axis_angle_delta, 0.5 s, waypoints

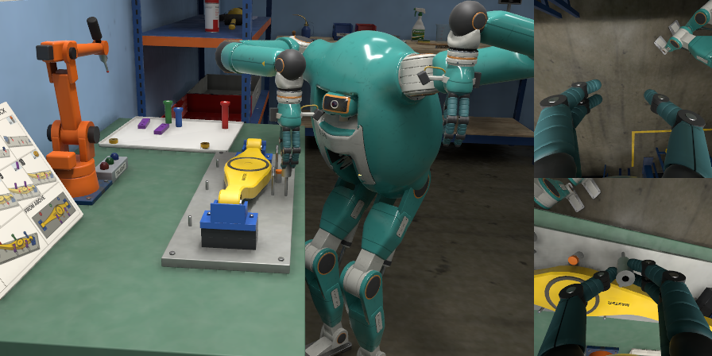R 452 126 912, 2 3 -100, 49 87 3, 12, tips 0 -15 144, 12 14 146, -12 15 146. L 296 464 1033, 0 -1 -100, -76 -65 1, 59, tips 0 39 145, 12 -38 147, -12 -38 147. Base. Camera 1323 1058 1330, -62 -71 -34, -76 65 3

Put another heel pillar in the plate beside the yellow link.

right position: 0.0 0.0 -0.3; gripper: 0.0; thumb: 0.0 1.5 -0.7; index: 0.0 -1.2 -0.4; middle: 0.0 -1.4 -0.5
left position: 0.0 0.0 0.0; gripper: 6.1; thumb: 0.0 0.1 0.0; index: 0.0 -0.1 0.0; middle: 0.0 0.0 0.0
base: 0.0 0.0 0.0
